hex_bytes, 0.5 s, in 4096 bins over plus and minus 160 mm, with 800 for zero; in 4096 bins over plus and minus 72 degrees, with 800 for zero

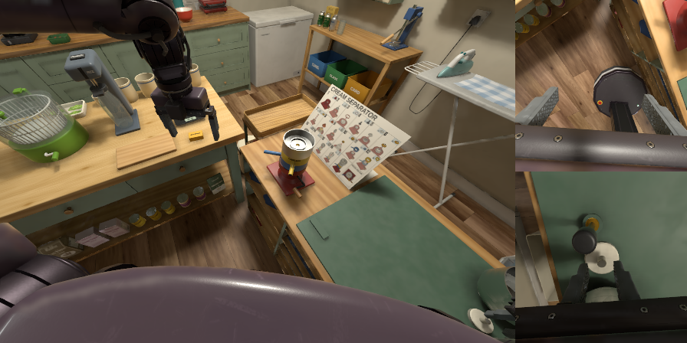R 662 623 -62, -1 100 0, -47 0 88, 32. L -172 318 359, 0 100 0, 99 0 -12, 110. Base. Camera 692, 0 81 59, 100 0 0

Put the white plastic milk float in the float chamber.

7DA7FF96280284A7D5B57803801802800800800000800800800
